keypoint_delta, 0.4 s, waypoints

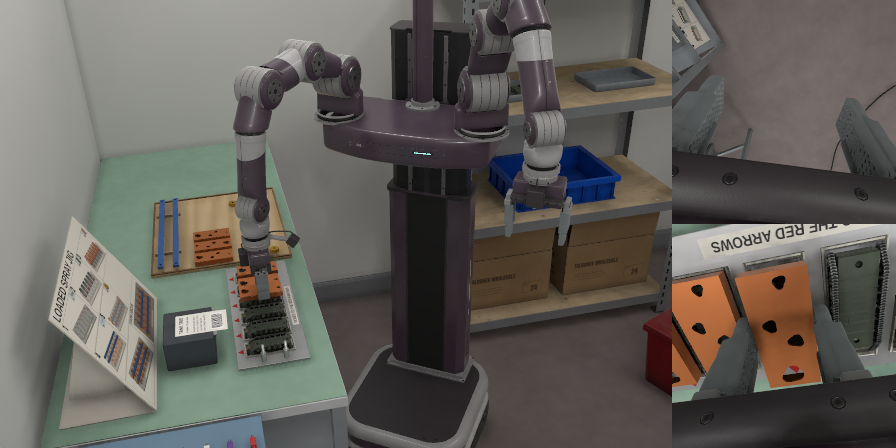R -233 983 1490, 0 100 0, 20 0 -98, 47. L 362 738 1275, 0 100 0, 91 0 -42, 94. Base. Camera 1031, -3 48 88, 100 5 0

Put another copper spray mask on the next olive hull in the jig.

R500514500502500490498500510 L499500500500499500500499500 B501500500
